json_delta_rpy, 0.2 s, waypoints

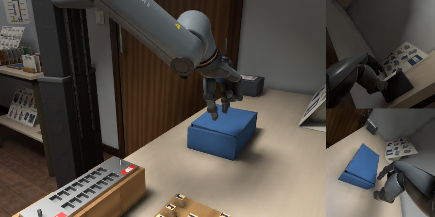R 509 -208 147, 13 -3 -99, 47 88 3, 21, tips 17 20 124, 26 72 125, 6 44 75, -13 40 66. L 436 519 96, 82 -22 -53, -52 14 -85, 28, tips 17 -24 123, 26 -69 124, 6 -69 125, -15 -69 121. Base. Camera 577 -831 376, -32 88 -34, 94 33 -1

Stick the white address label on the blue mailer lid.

{"right": {"position": {"x": 0.7, "y": 0.2, "z": -0.4}, "rotation": {"roll": 0.0, "pitch": 0.1, "yaw": 0.0}, "thumb": {"thumb_x": 0.1, "thumb_y": -0.2, "thumb_z": 0.0}, "index": {"index_x": -0.1, "index_y": 0.2, "index_z": 0.0}, "middle": {"middle_x": 0.0, "middle_y": 0.0, "middle_z": 0.5}, "ring": {"ring_x": 0.0, "ring_y": -0.7, "ring_z": 0.0}}, "left": {"position": {"x": 16.5, "y": -2.5, "z": -10.7}, "rotation": {"roll": 0.0, "pitch": -0.7, "yaw": 0.2}, "grip": 0.30, "thumb": {"thumb_x": -0.1, "thumb_y": 0.3, "thumb_z": 0.0}, "index": {"index_x": -0.2, "index_y": -0.4, "index_z": -0.1}, "middle": {"middle_x": 0.0, "middle_y": 0.3, "middle_z": -0.1}, "ring": {"ring_x": -0.4, "ring_y": -0.1, "ring_z": 0.1}}}
